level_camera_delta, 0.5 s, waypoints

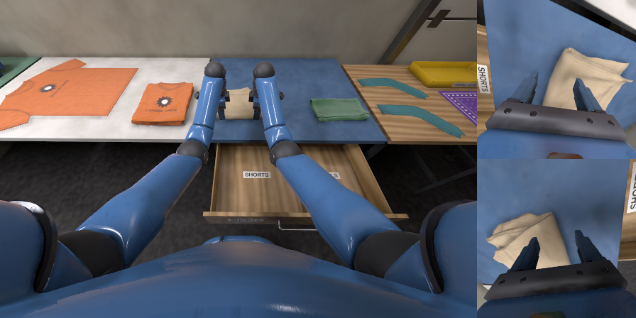R 92 540 631, -1 98 21, -12 21 -97, 70. L -85 540 633, 0 98 22, -10 -21 97, 70. Base. Head 0 57. Camera 1408, 0 84 54, 100 0 0

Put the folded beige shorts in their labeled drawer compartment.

R496517509497493498500 L497518507497506502500 B500500500 E500500
